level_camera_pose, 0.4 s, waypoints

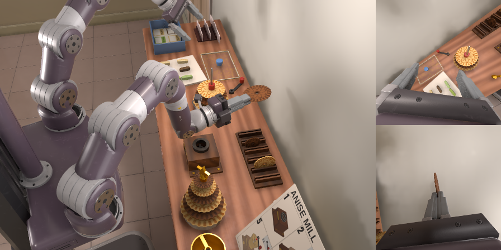R 165 802 857, 90 -11 41, -17 -98 12, 4. L -3 736 1193, 64 77 1, -46 39 -79, 94. Base. Camera 1035, -2 73 68, 100 3 0
R541701464590489541483402512004 L499684548564577501454539421094 B500500500

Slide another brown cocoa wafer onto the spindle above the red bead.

R539699470584479551460413529007
